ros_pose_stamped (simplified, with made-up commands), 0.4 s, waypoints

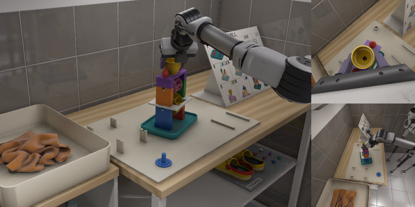R 720 207 237, 52 -41 -75, -62 -79 0, 57. Base. Camera 28 1183 590, 57 -73 -38, -78 -62 2
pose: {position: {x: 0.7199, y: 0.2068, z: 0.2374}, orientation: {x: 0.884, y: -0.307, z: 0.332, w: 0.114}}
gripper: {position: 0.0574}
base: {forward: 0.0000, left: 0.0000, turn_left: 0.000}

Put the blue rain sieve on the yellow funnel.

pose: {position: {x: 0.7178, y: 0.2083, z: 0.2428}, orientation: {x: 0.884, y: -0.307, z: 0.332, w: 0.115}}
gripper: {position: 0.0704}
base: {forward: 0.0000, left: 0.0001, turn_left: 0.000}
